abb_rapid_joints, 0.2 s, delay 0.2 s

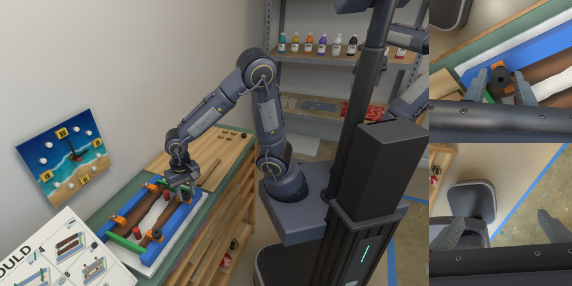R joints -19 -11 -16 100 -23 91 3, 312 -317 1136, 0 0 -100, 0 -100 0, 110. L joints 54 -7 -33 115 -6 51 114, 56 526 954, 0 0 -100, -33 94 0, 39. Torso joints 495. Base. Camera -591 507 1591, 82 -12 -56, -20 -98 -7
T_ROB_R: MoveAbsJ [-19.1,-10.8,-15.8,100.1,-22.9,91.5,3.2], vmax, fine, tool0;
T_ROB_R: g_MoveTo 110.0;
T_ROB_L: MoveAbsJ [54.2,-7.3,-33.4,115.1,-6.0,51.1,114.3], vmax, fine, tool0;
T_ROB_L: g_MoveTo 38.6;
Set_torso [495.3];
Set_base [0.0,0.0,0.0];

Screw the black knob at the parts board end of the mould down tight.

T_ROB_L: MoveAbsJ [54.2,-7.4,-33.4,115.1,-6.1,51.1,114.2], vmax, fine, tool0;
T_ROB_L: g_MoveTo 0.0;
